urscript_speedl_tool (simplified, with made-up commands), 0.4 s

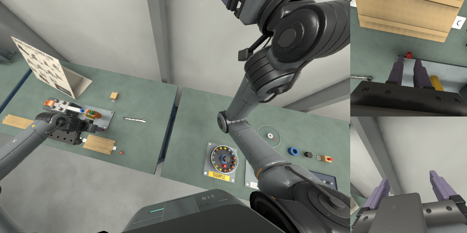R 154 155 369, -21 14 97, 98 0 21, 94. L -517 766 164, 2 100 10, -97 0 24, 26. Base. Camera 824, 0 95 31, 100 0 0

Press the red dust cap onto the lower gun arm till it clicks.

right: speedl(in_tool([0.000, 0.000, 0.000, 0.00, 0.00, 0.00]), a=5)
right: rq_move(0)
left: speedl(in_tool([0.006, 0.002, 0.009, 0.00, -0.01, -0.01]), a=5)
left: rq_move(185)
set_base([0.000, 0.000, 0.000])
